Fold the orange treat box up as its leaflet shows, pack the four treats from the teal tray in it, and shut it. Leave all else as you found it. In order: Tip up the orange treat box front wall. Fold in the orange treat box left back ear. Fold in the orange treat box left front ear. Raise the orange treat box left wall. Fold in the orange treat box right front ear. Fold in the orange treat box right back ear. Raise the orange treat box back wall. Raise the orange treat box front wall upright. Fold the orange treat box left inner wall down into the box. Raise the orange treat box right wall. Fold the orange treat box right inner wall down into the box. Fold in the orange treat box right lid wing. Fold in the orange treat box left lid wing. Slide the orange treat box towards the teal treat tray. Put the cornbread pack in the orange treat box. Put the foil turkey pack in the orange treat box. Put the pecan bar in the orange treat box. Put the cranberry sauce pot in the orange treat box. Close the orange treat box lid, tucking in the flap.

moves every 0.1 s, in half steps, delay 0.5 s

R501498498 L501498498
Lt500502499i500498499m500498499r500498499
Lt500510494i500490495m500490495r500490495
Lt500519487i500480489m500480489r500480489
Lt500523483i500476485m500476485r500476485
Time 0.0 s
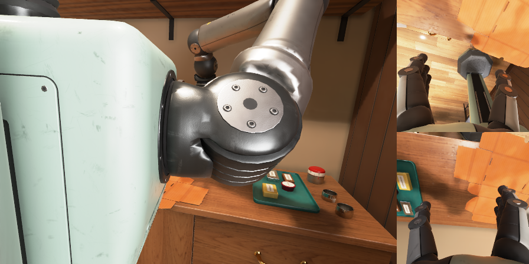C512 R502535422500600499400500503126t500425645i523574647m500574647r477574647e546449362 L399541402501600500600499498126t500576645i523426647m500426647r477426647e341453356

Lt500519484i500481486m500481486r500481486
hold
Lt500506494
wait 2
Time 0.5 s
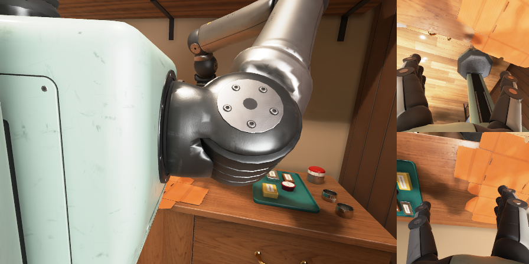C512 R502535422500600499400500503126t500425645i523574647m500574647r477574647e546449362 L399541402501600500600499498126t500591635i523408637m500408637r477408637e341453356

Rt500498499i500503499m500503499r500503499 Li500499499m500499499r500499499
Rt500490494i500510495m500510495r500510495
Rt500481487i500520489m500520489r500520489
Rt500477483i500523485m500523485r500523485
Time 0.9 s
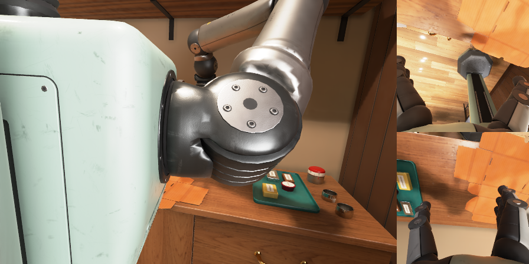C512 R502535422500600499400500503126t500425645i523574647m500574647r477574647e546449362 L399541402501600500600499498126t500602625i523399629m500399629r477399629e341453356

Rt500481484i500519486m500519486r500519486
hold
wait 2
Rt500498499
R499496497 L499496497
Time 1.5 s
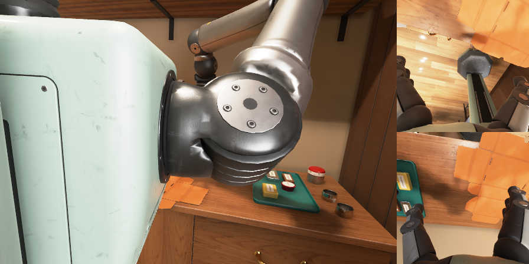C512 R502535422500600499400500503126t500407633i523595635m500595635r477595635e546449362 L399541402501600500600499498126t500602625i523399629m500399629r477399629e341453356

R499490497e498492504 L499490497e501492503
R501480498e498482504 L501480498e503480504
R501470498e498472504 L501470498e503470504
R502462496e498464504 L501460498e503464504
R500452496e497458501 L502452496e504458502
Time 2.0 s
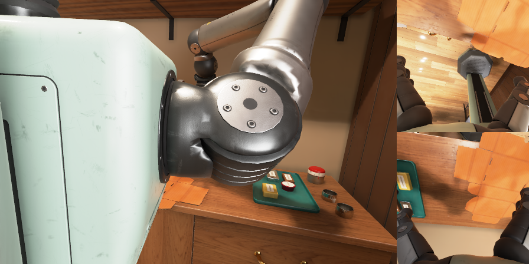C512 R502535422500600499400500503126t500398625i523601629m500601629r477601629e546449362 L399541402501600500600499498126t500602625i523399629m500399629r477399629e341453356

R499446497e496456500 L502448496e503456499
R501452498e495460502 L499454497e504458502
R501460498e496462503 L499458497e503460504
R501460498e497462505 L501458498e503460504
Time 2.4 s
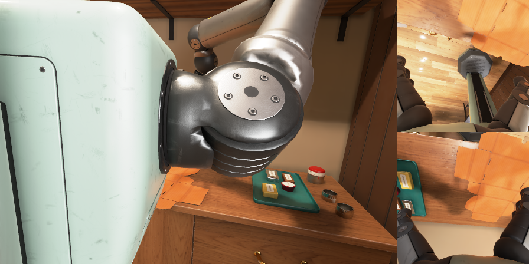C512 R502530422500600499400500503126t500397625i523601629m500601629r477601629e546443362 L399536402501600500600499498126t500602625i523399629m500399629r477399629e341447356

R501458498e498460504 L501458498e503460504
R501458498e496460503 L501458498e503460504
R500460496e496462503 L501460498e503460504
R499460497e498462504 L501462498e503462504
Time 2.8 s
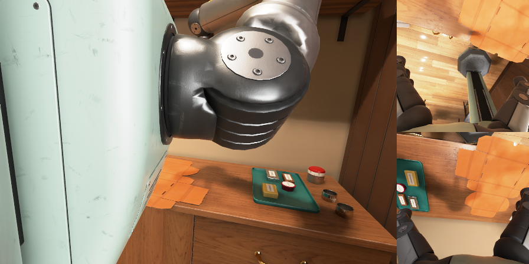C512 R502520422500600499400500503126t500397625i523601629m500601629r477601629e546433361 L399526402500600500600500498126t500602625i523399629m500399629r477399629e341438356

R501460498e498462504 L499460497e503462504
R501458498e498460504 L501458498e501460503
R499458497e498460504 L502456496e503460504
R500460496e498462504 L502460496e503460504
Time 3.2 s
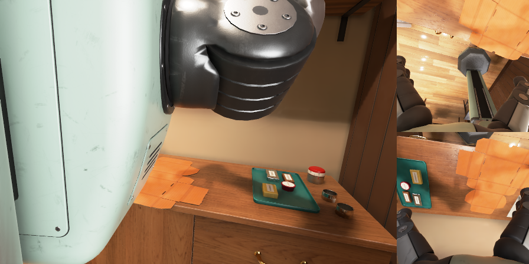C512 R502511422500600499400500503126t500397625i523601629m500601629r477601629e546424361 L399516402501600500600499498126t500602625i523399629m500399629r477399629e341428356

R502458496e496462503 L499458497e503460504
R501458498e496462503 L499458497e503460504
R501458498e495460504 L501458498e503460504
R499460497e497460505 L501458498e503460504
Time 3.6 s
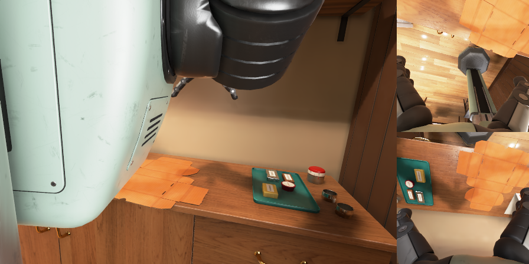C512 R502502422500600499400500503126t500397625i523601629m500601629r477601629e546416361 L399508402501600500600499498126t500602625i523399629m500399629r477399629e341420356

R499458497e498462504 L501458498e503460504
R501458498e496460503 L502458496e503460504
R502460496e498462504 L500462496e503462504
R500460496e498462504 L499460497e503462504
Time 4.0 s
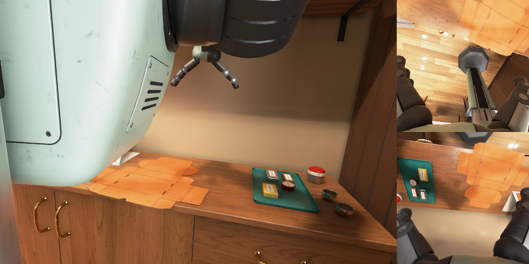C512 R502493422500600499400500503126t500397625i523601629m500601629r477601629e546407361 L399499402501600500600499498126t500602625i523399629m500399629r477399629e341411356

R501460498e497462505 L501458498e503460504
R501464498e497462505 L501464498e502462505
R501474498e499468506 L501474498e503466508
R501484498e499480506 L501484498e502480505
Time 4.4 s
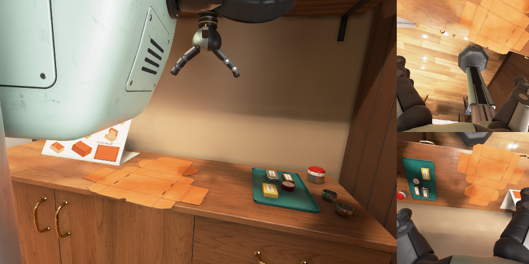C512 R502484422500600499400500503126t500397625i523601629m500601629r477601629e546398361 L399490402501600500600499498126t500602625i523399629m500399629r477399629e341402356

R501492498
L500496496
hold
R500496496
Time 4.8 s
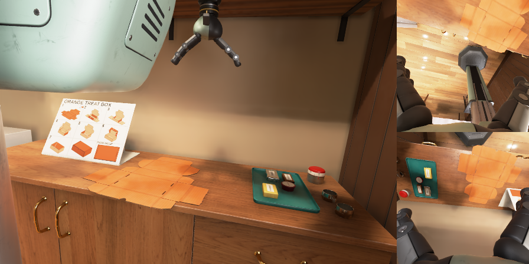C512 R502476422500600499400500503126t500397625i523601629m500601629r477601629e546389362 L399482402501600500600499498126t500602625i523399629m500399629r477399629e341394356

hold
B500501499
B499509494
B498522485
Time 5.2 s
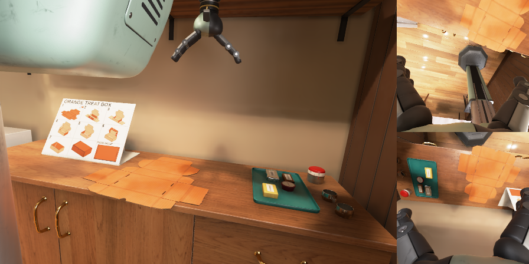C512 R502475422500600499400500503126t500397625i523601629m500601629r477601629e546389362 L399481402501600500600499498126t500602625i523399629m500399629r477399629e341393356

B497537475
L486500497 B497548468
B496553465
B496549467
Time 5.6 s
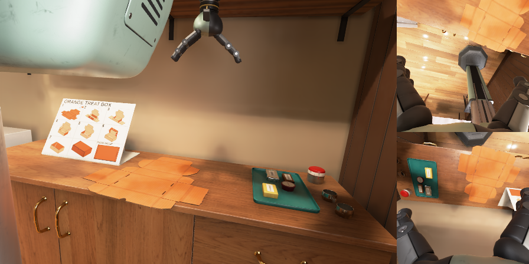C512 R502475422500600499400500503126t500397625i523601629m500601629r477601629e545389361 L399481402500600500600500498126t500602625i523399629m500399629r477399629e340393357

B497541472
B498529480
B499513490
hold
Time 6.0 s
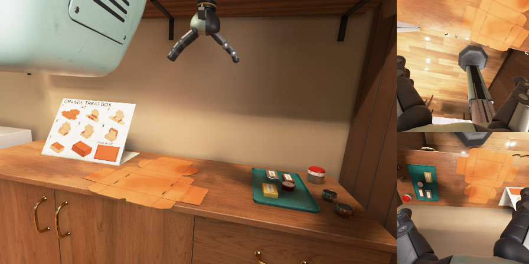C512 R496475416500600499401500511126t500397625i523601629m500601629r477601629e531388352 L391481405500600500599500490126t500602625i523399629m500399629r477399629e326393366

hold
hold
hold
hold
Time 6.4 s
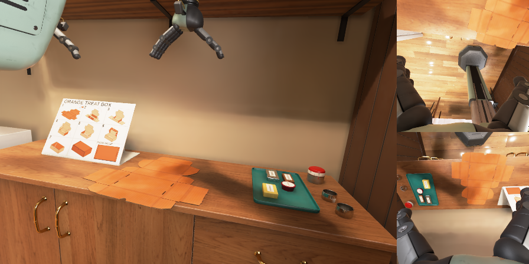C512 R487475412501600499402501519126t500397625i523601629m500601629r477601629e522389346 L382481409501600500598499482126t500602625i523399629m500399629r477399629e319392373

hold
hold
hold
hold
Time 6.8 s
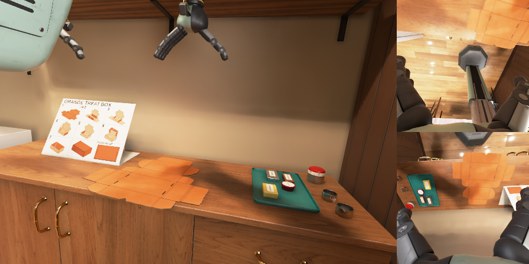C512 R490475412500600499402500519126t500397625i523601629m500601629r477601629e523388346 L385480409500600500598500482126t500602625i523399629m500399629r477399629e319393373

R513518505499488497500t500501501i500499501m500499501r500499501 L511514513504492497500t500500501i500501501m500501501r500501501
R521540516497476492500t500505504i500495503m500495503r500495503 L522532532508484493500t500496504i500505503m500505503r500505503
R532568530494462486500t500508507i500491505m500491505r500491505 L535554554511474488500t500492507i500509505m500509505r500509505
R540588539494448481500t500511509i500489507m500489507r500489507 L544570571516464486500t500490509i500511507m500511507r500511507
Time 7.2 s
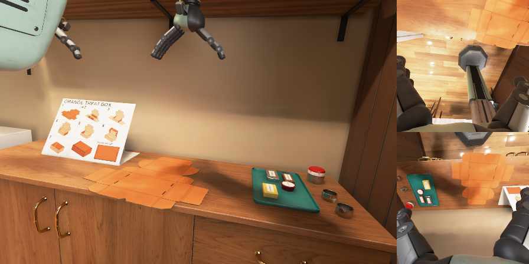C512 R488475412500600499402501519126t500397625i523601629m500601629r477601629e522388346 L383481409501600500598499482126t500602625i523399629m500399629r477399629e319393373

R540596544497444480500t500511510i500489508m500489508r500489508e474544559 L547576574519460485500t500489510i500511508m500511508r500511508
R539598541498444478500t500511509i500488508m500488508r500488508e483558559 L548576572521460486500t500489509i500512508m500512508r500512508
R535596536499442479500t500511508i500489507m500489507r500489507e492566554 L547576570523458487500t500488508i500511507m500511507r500511507
R532596535504442479500t500512507i500489506m500489506r500489506e504572545 L546576567524458488500t500490506i500511506m500511506r500511506
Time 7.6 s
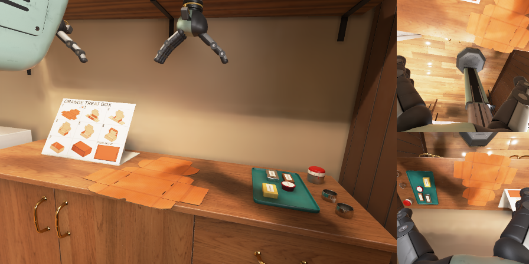C512 R492481414504600498400505506126t500400627i523598631m500598631r477598631e519391351 L387486414504600504599497491126t500600627i523402631m500402631r477402631e320397378

R526598532508444480500t500508505i500495503m500495503r500495503e512578538 L544576566525458491500t500492505i500505503m500505503r500505503e554562553
R522600532508444480500t500506503i500496502m500496502r500496502e517582532 L544578566524456492500i500504503m500504503r500504503e563572556
R518598530510444481500t500504502i500496502m500496502r500496502e526586523 L543578565526456493500t500495502i500504502m500504502r500504502e578566550
R516600526514444482500t500504502e537592511 L542578563525456495500t500495503
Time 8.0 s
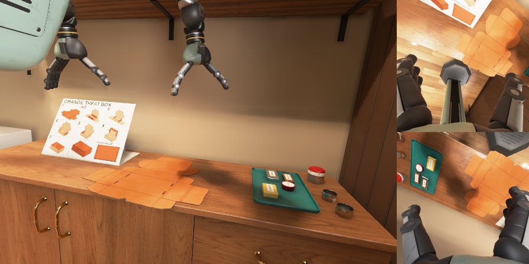C512 R501503424521598499409519464126t500411637i523585640m500585640r477585640e515403364 L397503431510598519597486519126t500589637i523416641m500416641r477416641e328406389

R514600521515444485500e549598496 L541580560526456498500t500495502i500503501m500503501r500503501
R514592516516448486500t500503501e552598487 L539578559525456500500t500501499i500500501m500500501r500500501
R511574508515458490500t500501501e547580479 L540580557525454500500t500499500
R506548505512472495500e534556482 L540574553524456501500
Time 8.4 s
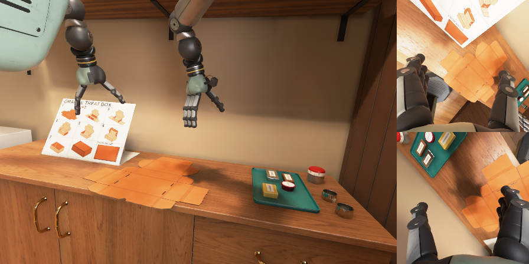C512 R507525432532594515436533431126t500421643i523577645m500577645r477577645e519420370 L406520447507592538585475546126t500580643i523423645m500423645r477423645e342419400

R501524503506484497500e517532489 L531560539519464503500t500499501i500501500m500501500r500501500
Rt500501500 L520538526514476503500
R496496498502500501500 L507518513509488500500
L499504502503496499500
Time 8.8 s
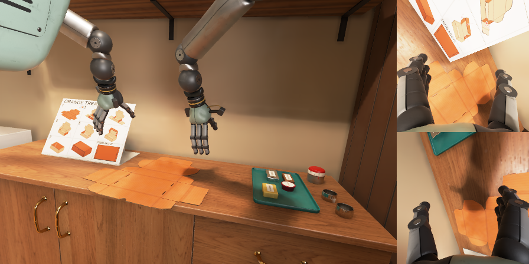C512 R510546437532587536472546416126t500424644i523574646m500574646r477574646e529439368 L414538461492584554566464566126t500577644i523425646m500425646r477425646e365435406

hold
hold
R499498497
hold
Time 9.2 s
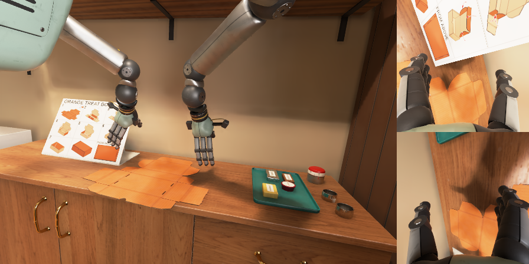C512 R511551438530585543482549415126t500424645i523574646m500574646r477574646e532443366 L421550469477577560550456575126t500576645i523426647m500426647r477426647e382448405

L497496496
L496496495
L495496497
hold
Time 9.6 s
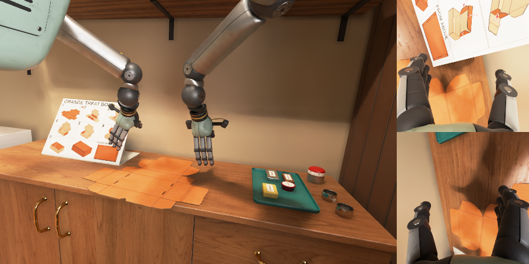C512 R511551438530585543481549415126t500425645i523574646m500574646r477574646e532443366 L420550469477576560549456575126t500576645i523426647m500426647r477426647e383448404

hold
hold
R498520499 L497520496e498530499
R499546497e495542504 L496546498e499554497
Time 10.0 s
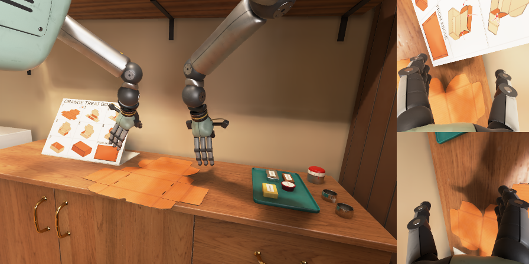C512 R511551438530585543481549415126t500425645i523574646m500574646r477574646e532443366 L420550469477576560549456575126t500576645i523426647m500426647r477426647e382448405

R502570496e499562502 L494570499
R504576497 L496576500
R502560496 L497562496
R497536496 L496536495e502538492
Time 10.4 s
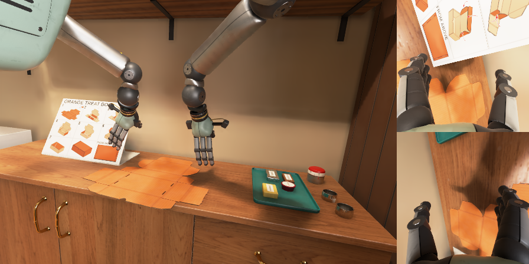C512 R511552438530585543481549415126t500425645i523574646m500574646r477574646e532444367 L420551469477576560549456575126t500576645i523426647m500426647r477426647e382450405

R496518495 L496518495e498528495
R496512495 L495512497e500522496
Le499514497
hold
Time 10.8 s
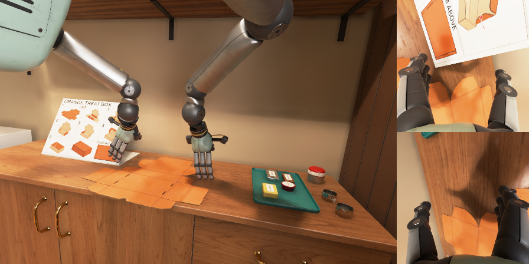C512 R511568438530585543481549415126t500425645i523574646m500574646r477574646e530455367 L419567469476576560549456575126t500576645i523426647m500426647r477426647e384462403

Rr500501500
hold
hold
R497502494r500502500 L497498492
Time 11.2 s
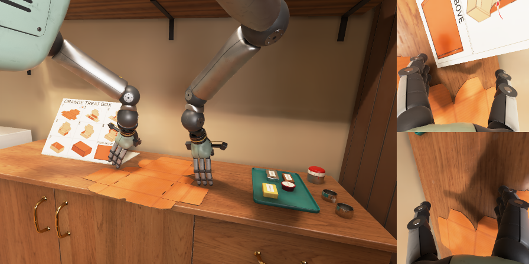C512 R511570437530586543481549415126t500425645i523574646m500574646r477573646e530457367 L419570468477576560550456575126t500576645i523426647m500426647r477426647e383466402

R495502488 L493496483
R491502479503498499500 L485496468501498498500
R486502470 L477496454501496498500
R482502461501494498500r500508497 L474498446500494500500
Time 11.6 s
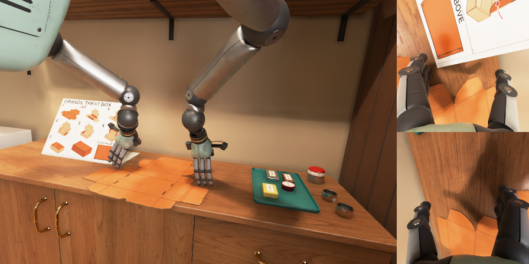C512 R511571438529586542481548415126t500425645i523574646m500574646r477573647e530457367 L419570468476577560550456575126t500576645i523426647m500426647r477426647e383466402

R478502457501492498500e513508489 L472498440502492501500
R478502455501492498500r500510496e522518480 L473498439502490501500
R481502458501492498500r500510496 L476500442499492502500
R486504466500494500500r500510496 L480500456499494502500
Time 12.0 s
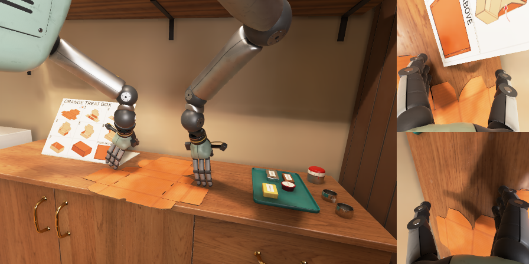C512 R510570434529586543482549415126t500425645i523574646m500574646r477568649e531457366 L416569462476577560548456576126t500576645i523426647m500426647r477426647e378465403

R490502477500494500500r500510495 L485496472500496500500
R494488490r500511495 L492484489
R497470501498500499500 L499468502497498501500
R501456507483504502500r500501500 L498456508484490505500e520456506
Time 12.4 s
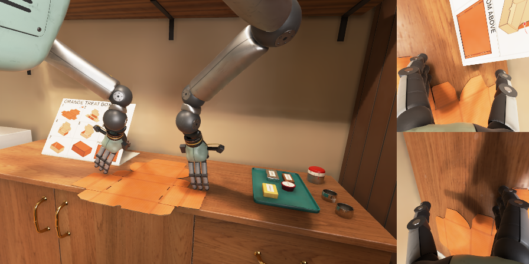C512 R505570426527585545487549414126t500425645i523574646m500574646r477571648e535458363 L411569449473576559544456578126t500576645i523426647m500426647r477427647e375466404

R504456505468506506500r500495502 L492452507470482509500e534442504
R503468504467506507500r500494503 L493466505469482507500e538456500
R500484500474504507500r500495502 L493486501476486503500e533474497
R497496496485502503500 L495496497487494502500
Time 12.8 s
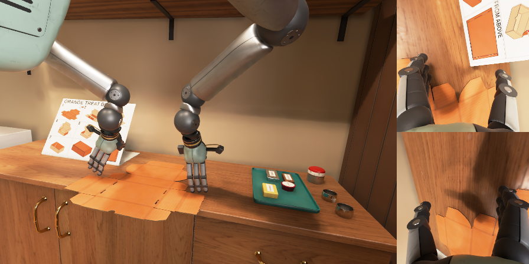C512 R504568424525586545489548413126t500425645i523574646m500574646r477580644e537457361 L410566446471577558542456579126t500576645i523426647m500426647r477426647e373464404

hold
hold
L496498498
hold
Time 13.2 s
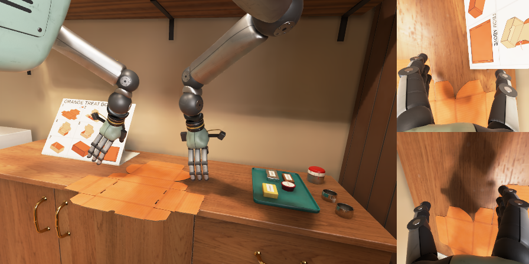C512 R505562425522595524483528405126t500424645i523574646m500574646r477575646e534452365 L408560447462585537534475591126t500576645i523426647m500426647r477426647e380454405

hold
L497500501
hold
L496500498
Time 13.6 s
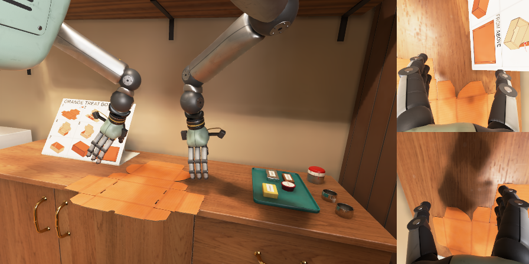C512 R505562424522595521483525405126t500424645i523574646m500574646r477574646e533452366 L408560447461585535534477591126t500576645i523426647m500426647r477426647e380454405

hold
hold
hold
R490496497502512501500 Lt500503498i500496498m500496498r500496498
R482496495504528502500 Lt500507496i500493496m500493496r500493496
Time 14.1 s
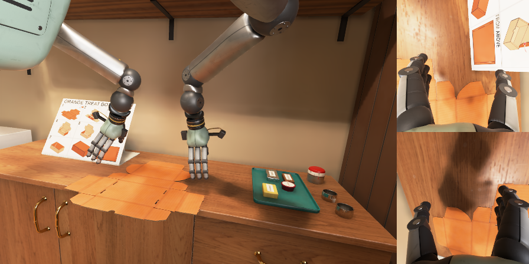C512 R505562424522595521483525405126t500424645i523574646m500574646r477574646e533452366 L408560448461585535534477591126t500576645i523426647m500426647r477426647e380454405

R469496490504544502500 Lt500510494i500490494m500490494r500490494
R460496486504556505500 L497498494498498499500t500512493i500489493m500489493r500489493
R455496483506560505500e459516526 L494492472491496495500t500512492i500488492m500488492r500488492e498484504
R455498479507562504500e452502531 L494488443483494489500t500512491i500488492m500488492r500488492e478468507
R450496474506562501500e443490536 L494482409474488482500t500512489i500487491m500487491r500487491e452458506
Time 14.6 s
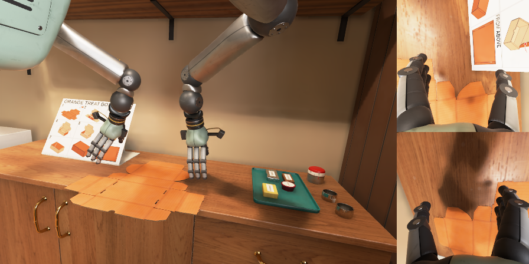C512 R503562424523595520473526407126t500424645i523574646m500574646r477574646e531452367 L408560448461585536534477591126t500578643i523423645m500423645r477423645e380454405

R447496472506560501500e436482536 L492482381464482474500t500512489i500488492m500488492r500488492e426464513
R442498469506562501500e431476536 L494484366460480465500e399484508
R440498468507562499500e431484532 L497490368461480459500e378508497
R434500466507562499500e429492528 L501496369461478455500t500502498e361526486
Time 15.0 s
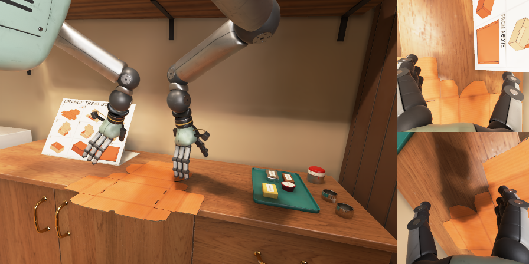C512 R494561421527595513435528429126t500424645i523574646m500574646r477574646e523455372 L407559441464589529530482594126t500591635i523409636m500409636r477409636e378450405

R431502464507562499500e426494525 L504504371465476450500e352550472
R428506465506562497500e421504522 L505512374470476446500
R427512466506560497500e421510517 L507516375474478441500
R446528474504544497500e439520509 L508520378479480437500
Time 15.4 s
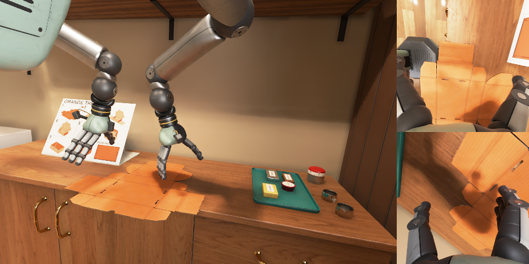C512 R482561414531595505411531467126t500424645i523574646m500574646r477574646e510450379 L407556414485599500515503599126t500602626i523397628m500397628r477398629e356446407

R470544484503524499500e457534505 L509524383483480437500
R489550492502510501500 L517528389488480437500
R502548496 L527530397493480435500
R504534500 L536540410496482439500
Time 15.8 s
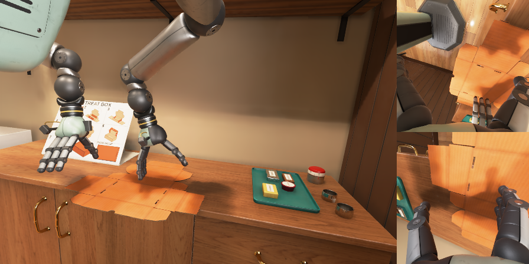C512 R467563407533594495407534512126t500424645i523574646m500574646r477574646e493450384 L409558386526594478503522598126t500602625i523397628m500397628r477398628e324458397

R503518499 L538552423497482446500
R503504499t500501500i500499500m500499500r500499500 L491484522502504517500
L471460555
hold
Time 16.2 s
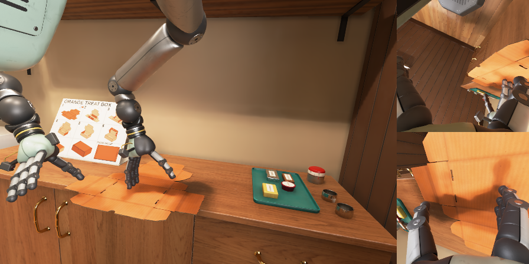C512 R462573405533594492409534523126t500424645i523574646m500574646r477574646e487457384 L414563362567570477501530595126t500602625i523397628m500397628r477397628e301473376

hold
hold
R502500496 L507508479499496488500
R502502496 L515518463499492477500
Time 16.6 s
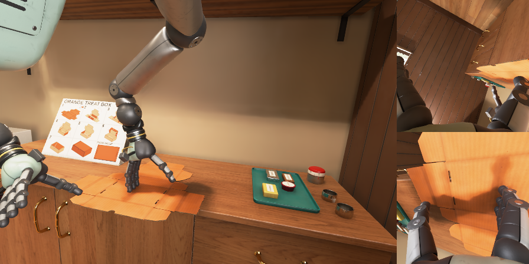C512 R462573405533594492409534523126t500425645i523573646m500573646r477573647e487458384 L415564360571567478501530595126t500602625i523397628m500397628r477397628e300474373

R502504496 L523536456498490470500
R502506496 L528554456498490470500
R504508497i500500501 L526570471500494482500e535564494
R504510497 L525574491e545554508
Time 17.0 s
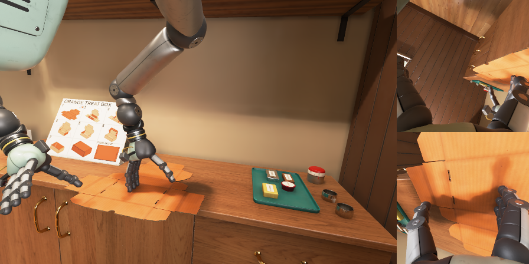C512 R462573405533594492409534522126t500426645i523573646m500573646r477573646e487458384 L415565359573565478501530595126t500602625i523397628m500397628r477397628e299475372

R504512497m500500501 L529556513
L532528530
R502512496 L527500535
L519476528
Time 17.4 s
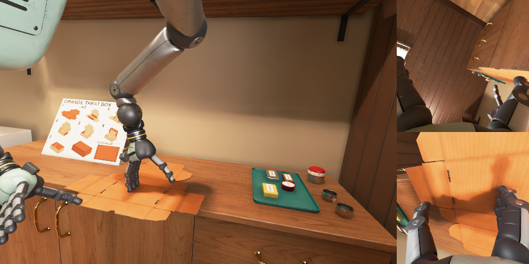C512 R462574405532594493408533523126t500426645i523573646m500573646r477573647e488458384 L420576351585550482501531595126t500602625i523397628m500397628r477397628e303488368

R502512496i500501500 L512456515500500500500
Rm500501499 L507442508
L505438512t500501499
Ri500503499 L508442524
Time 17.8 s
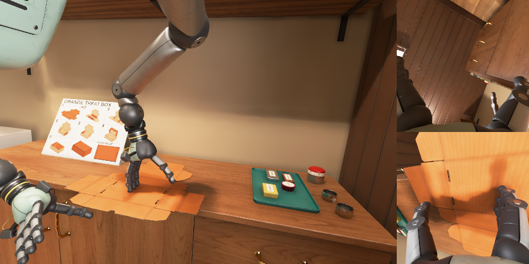C512 R462574405530595492408531522126t500426645i523572647m500573647r477573647e489458384 L426583355585550483501531595126t500602625i523397628m500397628r477397628e310493371

L511452540
L514462550t500502498
L516476556e513480527
Ri500503499 L517492558t500504497
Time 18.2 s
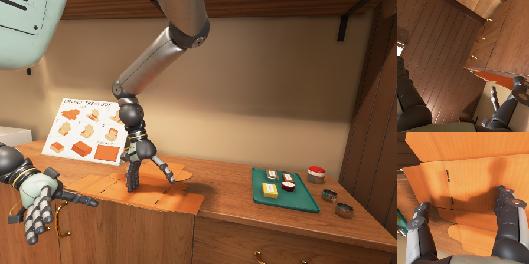C512 R462574405530595492408531522126t500426645i523572647m500573647r477573647e489458384 L428573358585550482501532595126t500602626i523397628m500397628r477397628e307489372

L513500548
L510504532t500505496
L500500504t500505496
L491492479t500505495
